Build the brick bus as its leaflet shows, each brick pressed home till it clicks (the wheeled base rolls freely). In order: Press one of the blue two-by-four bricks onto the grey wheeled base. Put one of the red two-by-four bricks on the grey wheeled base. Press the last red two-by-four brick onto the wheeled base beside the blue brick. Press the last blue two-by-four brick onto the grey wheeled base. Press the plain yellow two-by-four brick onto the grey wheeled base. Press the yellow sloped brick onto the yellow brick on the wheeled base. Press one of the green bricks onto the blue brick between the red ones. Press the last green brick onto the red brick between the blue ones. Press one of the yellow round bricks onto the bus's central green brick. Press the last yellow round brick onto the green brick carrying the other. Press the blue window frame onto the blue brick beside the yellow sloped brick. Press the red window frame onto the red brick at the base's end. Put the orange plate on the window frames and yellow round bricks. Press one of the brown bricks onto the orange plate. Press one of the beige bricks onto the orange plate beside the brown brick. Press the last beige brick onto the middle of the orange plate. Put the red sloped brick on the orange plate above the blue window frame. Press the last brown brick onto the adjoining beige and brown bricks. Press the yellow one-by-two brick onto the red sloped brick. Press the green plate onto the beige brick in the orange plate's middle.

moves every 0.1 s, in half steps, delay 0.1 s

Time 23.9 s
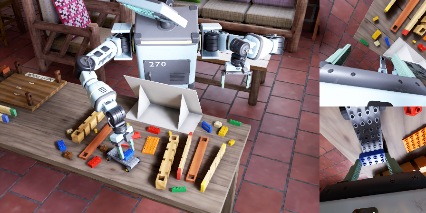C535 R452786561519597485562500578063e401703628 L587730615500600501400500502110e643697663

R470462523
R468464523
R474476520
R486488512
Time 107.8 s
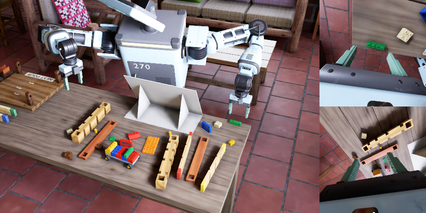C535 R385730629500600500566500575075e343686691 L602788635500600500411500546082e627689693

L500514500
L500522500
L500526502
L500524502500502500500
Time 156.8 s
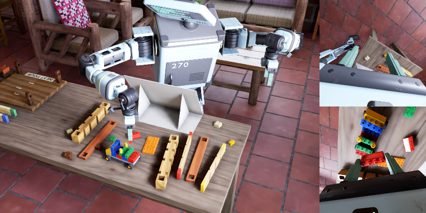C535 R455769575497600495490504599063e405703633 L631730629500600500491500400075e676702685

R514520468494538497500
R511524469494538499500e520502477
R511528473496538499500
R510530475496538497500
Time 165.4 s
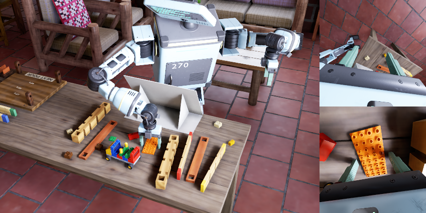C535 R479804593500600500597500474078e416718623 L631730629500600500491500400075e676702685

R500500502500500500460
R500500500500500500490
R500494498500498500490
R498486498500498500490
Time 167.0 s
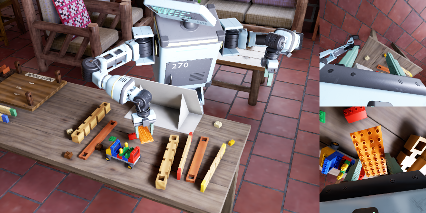C535 R472779587500600500595500533063e410706628 L631730629500600500491500400075e676702685

R463486469500464502500
R461494465500462502500
R461500465500462500500e497494504
R459504465500462500500
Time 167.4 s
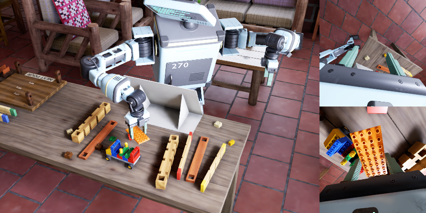C535 R464775580500600500582500557063e408705630 L631730629500600500491500400075e676702685

R459506465500462502500
R459510467502462502500
R465508470500466500500
R470506473500472500500
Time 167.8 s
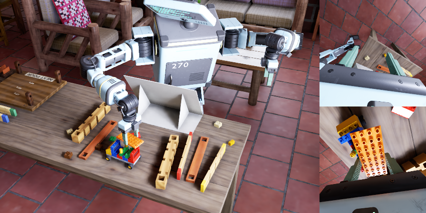C535 R455776573500600500563500578063e408705630 L631730629500600500491500400075e676702685

R477504480500480500500
R486504487500486500500
R495504495
R500506500
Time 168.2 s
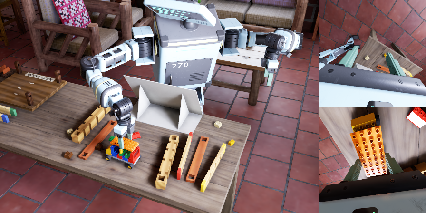C535 R450777569500600500550500587063e408706630 L631730629500600500491500400075e676702685

R500504500
hold
hold
hold
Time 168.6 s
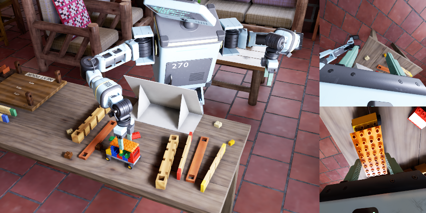C535 R450778569500600500549500587063e408706630 L631730629500600500491500400075e676702685

R500504498500498498500
R501510496501498496500
R501510496
R500508498
R502508500
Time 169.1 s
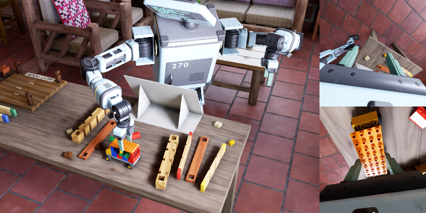C535 R450780568502600500548499588063e408707630 L631730629500600500491500400075e676702685

R502508500
R502510500
R500516502
R497524504
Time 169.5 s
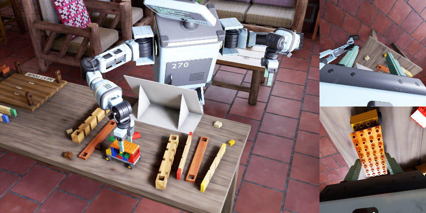C535 R450781568502600500548499587063e408707629 L631730629500600500491500400075e676702685

R495530505
R495534505504500501500
R495538507
hold
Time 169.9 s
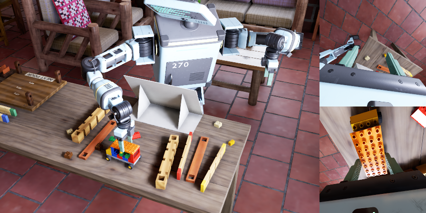C535 R450781568502600499548500587063e409708629 L631730630499600499491499400075e676702685

hold
hold
R497518504502500500500
R500504500500500500500e500494498
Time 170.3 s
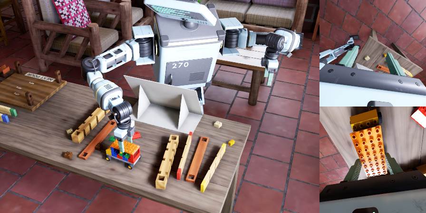C535 R450781568501600500549499587063e409708629 L631730630499600500491500400075e676702685

R500502500
R500502500500500500511
hold
hold
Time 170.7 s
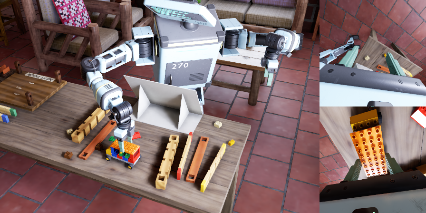C535 R450781568502600500549499587066e409707629 L631730629500600500491500400075e676703685

hold
R500498500
R500494500
R498486500
R492478501500498500500
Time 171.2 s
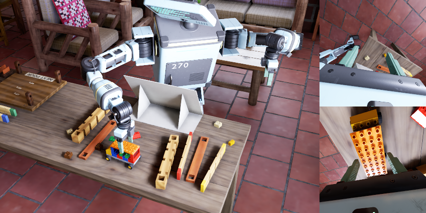C535 R450781568502600500549499587074e408707629 L631730629500600500491500400075e676703685

R479474503500498500476
R457474505500496502500
R434476507502494502500
R413484510502492500500
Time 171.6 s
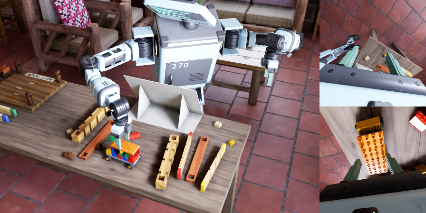C535 R447777568501600500547499588064e406705632 L631730629500600500491500400075e676703685

R399494511500490500500
R392506514500490500500
R390514514500490500500e475500540
R392522512500490502500
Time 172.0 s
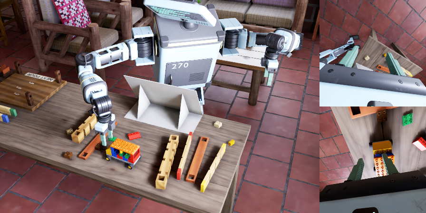C535 R425774571501600500541500591050e399706642 L631730629500600500491500400075e676703685

R395530510500488502500
R396538513502488502500
R397538511502490500500
R399540511500490500500
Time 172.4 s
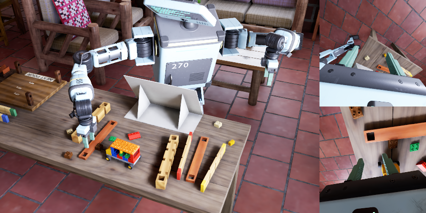C535 R403780574500600500533500594050e396707648 L631730629500600500491500400075e676702685

R403542512500490502500
R413542511500490502500
R428540508500490500500
R448530505
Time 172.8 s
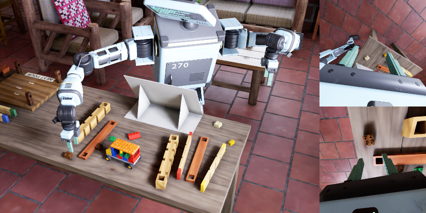C535 R382789577500600500526500597050e396710648 L631730629500600500491500400075e676702685

R469520503500496502500
R487514502e504500490
R498510502
R500504500
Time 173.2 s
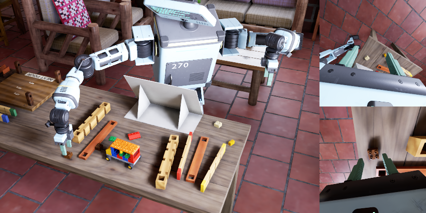C535 R374794578500600500523500597050e397712645 L631730629500600500491500400075e676702685

R500504500
hold
hold
R500506502500506498500
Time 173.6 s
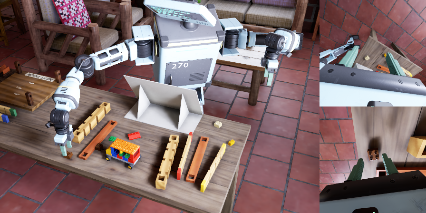C535 R374795578499600500523500597050e398712645 L631730629500600500491500400075e676702685

R501516504500510498500
R501528504500508498500
R502534502500504500500
R500530500
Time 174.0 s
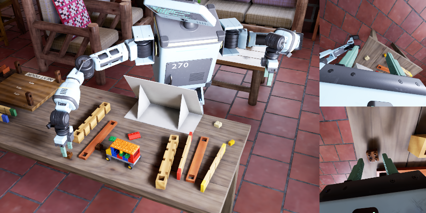C535 R374798578501600500527500596050e398713644 L631730629500600500491500400075e676702685

R500520500500502500500
R500510500
R500504500
hold
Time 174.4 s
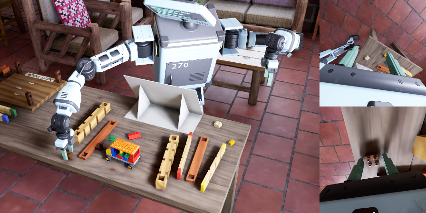C535 R374802578500600500529500596050e399715643 L631730629500600500491500400075e676702685

R500500500500500500460
R500500500500500500460
R500500500500500500460
R500500500500500500464
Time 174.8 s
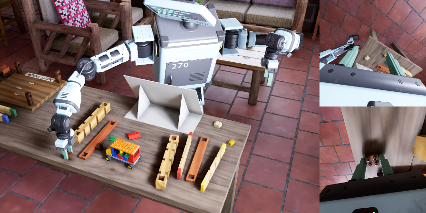C535 R374802578500600500529500596031e399715643 L631730629500600500491500400075e676702685

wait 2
R500498500
R502494500
R504486499500498500500
R515474496500492500500
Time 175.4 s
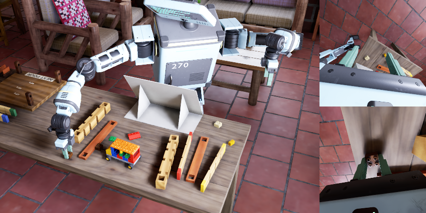C535 R374802578500600500529500596031e399715643 L631730629500600500491500400075e676702685

R527464495500484500500
R544454489500476500500
R559448488500470500500
R569448485500464500500
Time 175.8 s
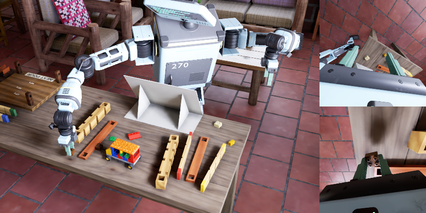C535 R380795577500600500518500598031e397711646 L631730629500600500491500400075e676702685

R574450484502462500500
R578452483502462500500
R580452481500462500500e506482489
R580456483500462500500
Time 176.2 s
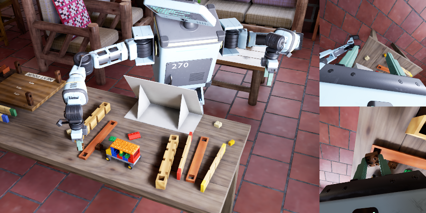C535 R396784573500600500491500600031e396708647 L631730629500600500491500400075e676702685

R580456483500462500500
R580464483502462500500
R582466482500460498500
R586476482500462498500
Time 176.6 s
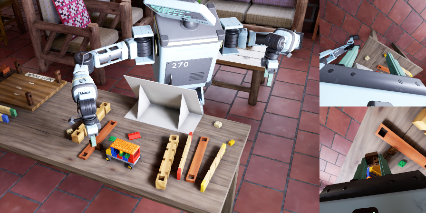C535 R413775570500600500463500593031e399706643 L631730629500600500491500400075e676702686

R588486483500462500500e525490460
R590494481500462500500
R589502481500462500500
R589506481500462500500
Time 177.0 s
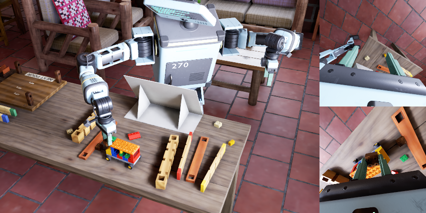C535 R432771565500600500438500578031e404704635 L631730629500600500491500400075e676703685

R589512481500462500500
R580514483500466498500
R567514487500470498500e537500464
R548510490500478500500
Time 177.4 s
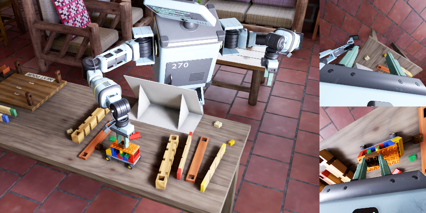C535 R448773562500600500421500561031e412705626 L631730629500600500491500400075e676702685

R532506493500488500500
R514508498500494500500
R504506499
hold
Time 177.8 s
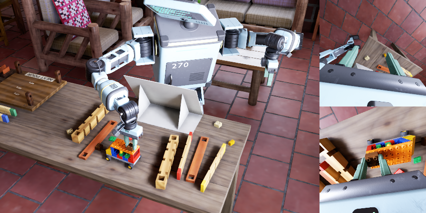C535 R457775560500600501413500549031e416705622 L631730629500600500491500400075e676702685

hold
hold
R500506500
R500510500498502500500
R500510500
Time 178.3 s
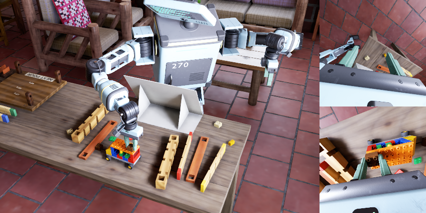C535 R457776559500600500413500549031e416705621 L631730629500600500491500400075e676702685

R502508502
R502510502
R500514502
R497518504502500500500
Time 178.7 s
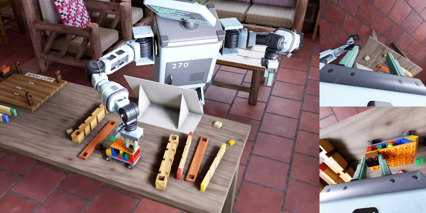C535 R458778560500600499413501549031e416706622 L631730629500600500491500400075e676702685

R497524506
R497528506
R497528506504500501500
hold
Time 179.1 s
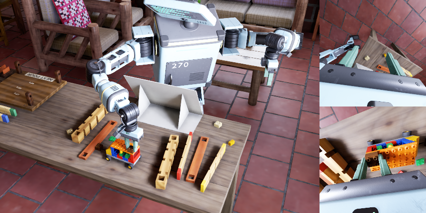C535 R458779560500600499413501549031e416707622 L631730629500600500491500400075e676702685

hold
R497528506
hold
hold
hold
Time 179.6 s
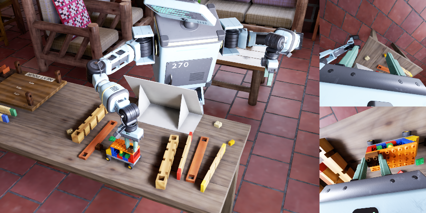C535 R458779560500600500413500549031e417707621 L631730629499600500491500400075e676702685

R497528506504500503500
hold
hold
hold
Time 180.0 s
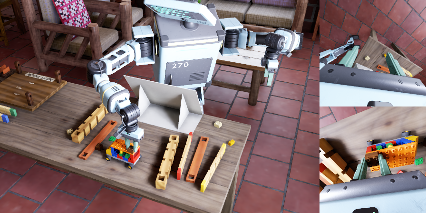C535 R458779560498600501413498549031e417707621 L631730629499600500491500400075e676702685

R494540509504500501500
R494552511
R494554513
hold
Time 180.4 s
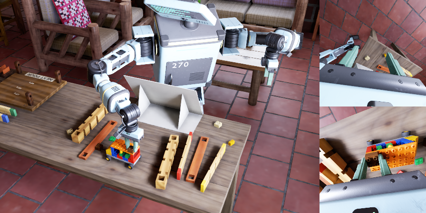C535 R458779560499600501413498549031e417707620 L631730630499600499491499400075e676702685

hold
hold
hold
R494556511
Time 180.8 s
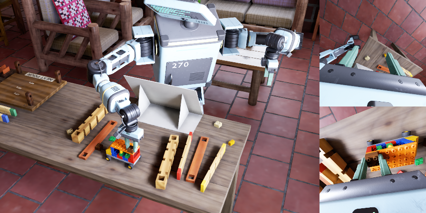C535 R458779560499600500413499549031e417707621 L631730630499600500491499400075e676702685

hold
R494556513506500501511
hold
R499504494500500498500 L497500493
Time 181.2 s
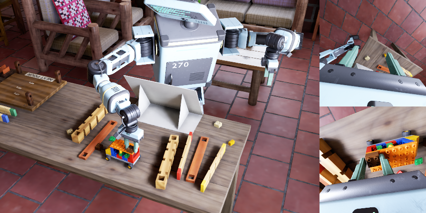C535 R457780560498600502413497549042e417707621 L631730630499600500491500400075e676702685

hold
L498500498
R500504502498500498493
hold
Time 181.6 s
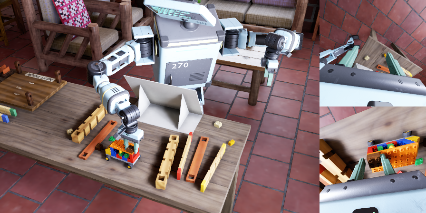C535 R457780559498600502413498549042e418707620 L631730629500600499491499400075e676702685

R500506500500500500500
hold
hold
hold
